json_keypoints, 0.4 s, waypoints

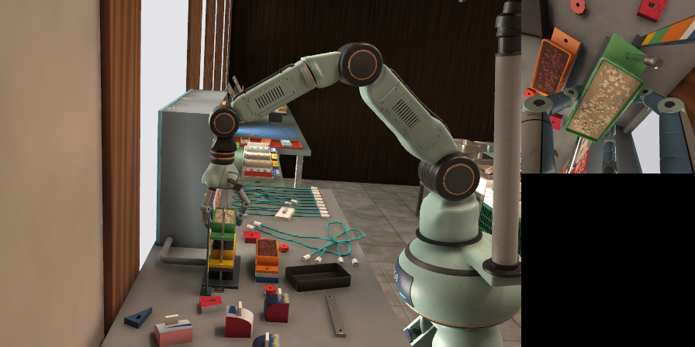R 548 56 144, 0 1 -100, 100 1 0, 67, tips 0 -47 147, 32 22 146, -32 22 146. Base. Camera 468 1254 577, -1 -97 -25, -100 0 7
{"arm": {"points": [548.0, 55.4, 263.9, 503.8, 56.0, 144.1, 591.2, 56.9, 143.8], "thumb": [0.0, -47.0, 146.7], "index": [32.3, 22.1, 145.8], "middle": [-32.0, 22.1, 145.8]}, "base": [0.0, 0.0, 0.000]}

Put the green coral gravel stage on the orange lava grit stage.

{"arm": {"points": [541.0, 52.1, 358.0, 504.3, 52.8, 238.2, 576.5, 53.5, 237.9], "thumb": [0.0, -34.5, 144.6], "index": [26.5, 15.3, 144.4], "middle": [-25.9, 15.1, 144.1]}, "base": [-0.1, -0.2, 0.000]}
